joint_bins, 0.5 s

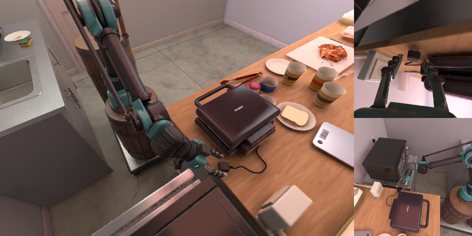R joints -2 26 121 41 68 -66, 936 146 56, 35 62 -70, -87 49 0, 58. Camera 1077 -99 647, -55 29 -78, 50 87 -3

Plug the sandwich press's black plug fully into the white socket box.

125 133 132 127 126 131 127
